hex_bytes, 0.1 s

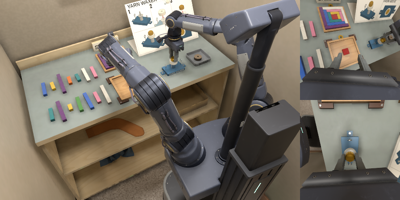R 88 810 1064, 0 100 0, -52 0 85, 30. L -149 713 906, 13 82 56, 98 -20 6, 50. Camera 1742, -4 73 68, 100 5 0

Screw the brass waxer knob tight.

8008008007F7806A73D1C8008008008008008008B3
